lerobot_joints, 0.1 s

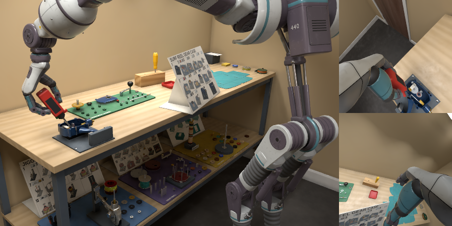R joints 119 21 -63 112 70 -114 81, 597 68 567, 0 0 -100, 100 0 0, 119, tips 21 -14 152, 30 130 154, 6 130 155. L joints 63 115 -80 86 106 -58 72, 258 887 166, 7 -51 -86, 19 -84 52, 36, tips 20 -29 153, 29 -84 154, 5 -86 154. Torso joints 500. Base. Camera -923 989 584, 83 -42 -37, -44 -90 3
{"right_j1.pos": 119.4, "right_j2.pos": 20.9, "right_j3.pos": -62.9, "right_j4.pos": 112.1, "right_j5.pos": 70.2, "right_j6.pos": -113.6, "right_j7.pos": 80.8, "right_grip.pos": 100, "right_thumb_x.pos": 21.3, "right_thumb_y.pos": -13.6, "right_thumb_z.pos": 151.9, "right_index_x.pos": 29.9, "right_index_y.pos": 129.6, "right_index_z.pos": 153.6, "right_middle_x.pos": 5.8, "right_middle_y.pos": 130.3, "right_middle_z.pos": 154.5, "left_j1.pos": 63.1, "left_j2.pos": 114.9, "left_j3.pos": -80.5, "left_j4.pos": 86.5, "left_j5.pos": 106.2, "left_j6.pos": -58.4, "left_j7.pos": 71.7, "left_grip.pos": 30, "left_thumb_x.pos": 20.4, "left_thumb_y.pos": -28.8, "left_thumb_z.pos": 153.1, "left_index_x.pos": 29.3, "left_index_y.pos": -84.3, "left_index_z.pos": 154.2, "left_middle_x.pos": 5.2, "left_middle_y.pos": -85.7, "left_middle_z.pos": 153.7, "t1.pos": 500.2, "forward.pos": 0.0, "left.pos": 0.0, "turn_left.pos": 0.0}

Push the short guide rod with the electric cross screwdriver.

{"right_j1.pos": 119.3, "right_j2.pos": 21.0, "right_j3.pos": -62.9, "right_j4.pos": 112.2, "right_j5.pos": 70.2, "right_j6.pos": -113.6, "right_j7.pos": 80.8, "right_grip.pos": 100, "right_thumb_x.pos": 21.2, "right_thumb_y.pos": -13.5, "right_thumb_z.pos": 151.9, "right_index_x.pos": 30.0, "right_index_y.pos": 129.5, "right_index_z.pos": 153.6, "right_middle_x.pos": 5.7, "right_middle_y.pos": 130.2, "right_middle_z.pos": 154.5, "left_j1.pos": 63.1, "left_j2.pos": 114.9, "left_j3.pos": -80.4, "left_j4.pos": 86.6, "left_j5.pos": 106.1, "left_j6.pos": -58.5, "left_j7.pos": 71.8, "left_grip.pos": 18, "left_thumb_x.pos": 24.4, "left_thumb_y.pos": -62.8, "left_thumb_z.pos": 143.1, "left_index_x.pos": 29.1, "left_index_y.pos": -62.0, "left_index_z.pos": 147.3, "left_middle_x.pos": 6.1, "left_middle_y.pos": -72.5, "left_middle_z.pos": 149.1, "t1.pos": 500.3, "forward.pos": 0.0, "left.pos": 0.0, "turn_left.pos": 0.0}
